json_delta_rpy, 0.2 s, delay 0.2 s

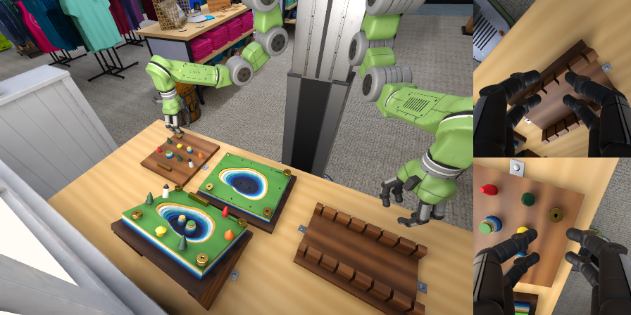R 420 -409 87, 1 1 -100, -96 -27 -1, 36, tips 19 -26 146, 18 26 147, -18 26 147, -18 -26 146. L 454 384 132, 0 -1 -100, 66 75 -1, 31, tips 18 24 146, 18 -24 147, -18 -23 147, -18 24 147. Base. Camera 873 235 622, -55 -44 -71, -54 83 -10

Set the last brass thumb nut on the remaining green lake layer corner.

{"right": {"position": {"x": -0.2, "y": 0.1, "z": -7.2}}}
